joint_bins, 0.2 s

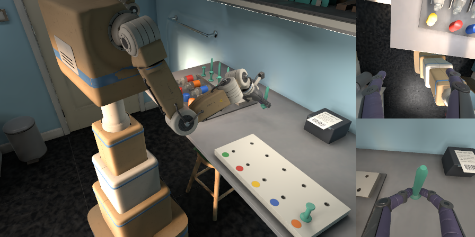R joints 9 16 13 102 -33 -62 125, 513 -407 102, 72 -11 -69, -14 -99 1, 12, tips 0 -13 145, 0 15 147. L joints 104 33 -95 137 -84 10 -76, 272 215 200, 0 0 -100, 0 -100 0, 126, tips 0 75 146, 0 -74 147. Torso joints 651. Base. Camera -325 -910 671, 49 66 -57, 78 -62 -4

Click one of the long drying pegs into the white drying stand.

120 130 160 135 98 131 142 0 128 128 128 128 128 128 128 128 128 128 128 129 128 255 128 128 128 128 128 128 127 128 128 128
